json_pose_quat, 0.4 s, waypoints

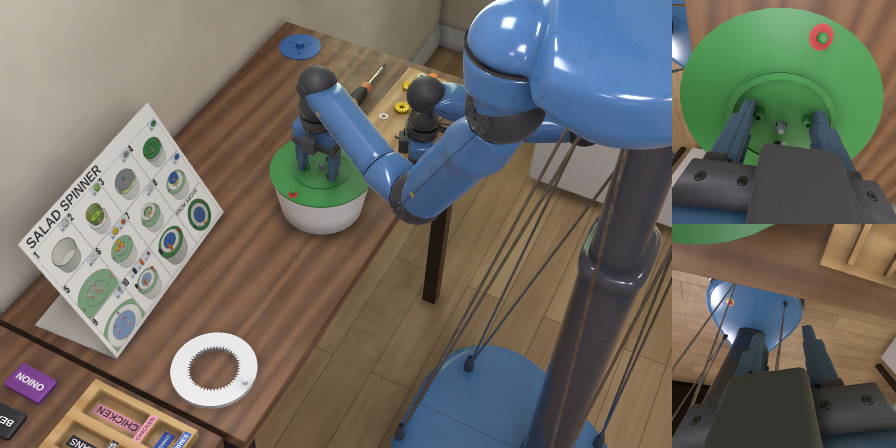R 327 -107 95, 0 0 -100, 41 -91 0, 40. L 509 5 129, 0 0 -100, 100 1 0, 62. Base. Camera -179 1187 1458, 32 -59 -74, -88 -48 0
{"right": {"position": [0.327, -0.107, 0.095], "rotation": [0.000, -0.978, -0.208, -0.001], "gripper": 0.040}, "left": {"position": [0.509, 0.005, 0.129], "rotation": [0.001, -0.703, -0.711, 0.001], "gripper": 0.062}, "base": [0.000, 0.000, 0.000]}

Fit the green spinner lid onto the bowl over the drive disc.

{"right": {"position": [0.328, -0.106, 0.096], "rotation": [0.001, -0.977, -0.215, -0.002]}, "left": {"rotation": [0.000, -0.703, -0.711, 0.000], "gripper": 0.077}}
